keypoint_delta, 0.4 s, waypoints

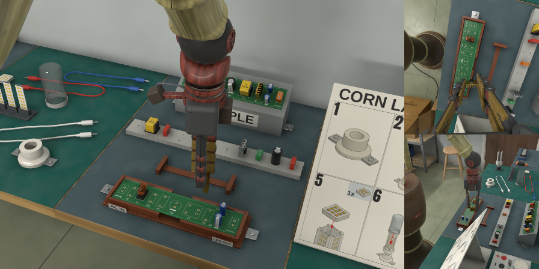R 13 560 583, 0 100 1, 10 -1 99, 29. Camera 1520, 1 63 78, 100 -2 0

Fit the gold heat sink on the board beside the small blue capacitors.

R507525467488500505509501491
